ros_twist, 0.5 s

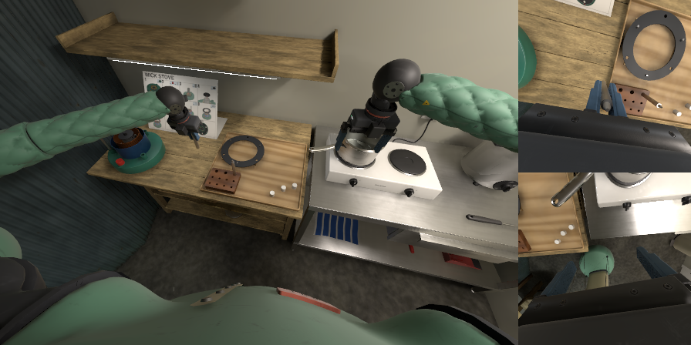R 586 -259 1125, 0 0 -100, 0 -100 0, 110. L 720 332 997, 25 -4 -97, -14 -99 1, 13. Base. Camera 137 7 1556, 60 5 -80, 9 -100 0

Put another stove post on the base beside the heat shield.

right_twist: {linear: {x: 0.000, y: 0.001, z: 0.000}, angular: {x: 0.00, y: 0.00, z: 0.00}}
right_gripper: {position: 0.110}
left_twist: {linear: {x: 0.091, y: 0.216, z: 0.019}, angular: {x: 0.01, y: -0.01, z: 0.00}}
left_gripper: {position: 0.000}
cmd_vel: {linear: {x: 0.000, y: 0.000}, angular: {z: 0.000}}
